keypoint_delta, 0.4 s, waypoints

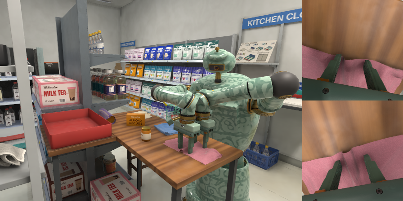R 154 360 736, 0 100 0, -59 0 81, 47. L 232 360 790, 0 100 0, 58 0 -81, 48. Base. Camera 374, 0 20 98, 100 -2 0

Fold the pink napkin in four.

R499503500498499504504499496 L500503500498499503504500494 B500500500
